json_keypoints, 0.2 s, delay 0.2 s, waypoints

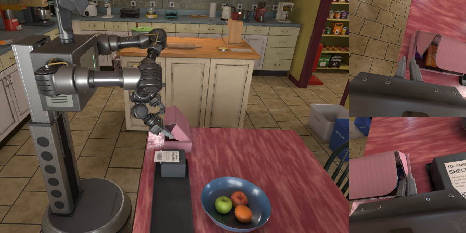R 537 -90 101, 75 3 -66, 8 -100 4, 2. L 499 150 113, 63 -6 -77, 2 -99 10, 12. Base. Camera 553 -1214 832, 0 88 -48, 100 2 3
{"right": {"points": [447.6, -94.5, 180.3, 536.6, -79.4, 100.5, 538.3, -101.4, 101.3]}, "left": {"points": [423.8, 158.1, 205.9, 499.7, 134.4, 114.7, 499.1, 166.3, 111.5]}, "base": [0.0, 0.0, 0.000]}

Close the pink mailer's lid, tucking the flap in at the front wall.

{"right": {"points": [447.2, -92.7, 179.9, 536.7, -78.7, 100.6, 538.2, -99.1, 101.4]}, "left": {"points": [521.6, 180.7, 274.0, 577.2, 140.4, 174.2, 576.3, 171.5, 166.3]}, "base": [0.0, 0.0, 0.001]}
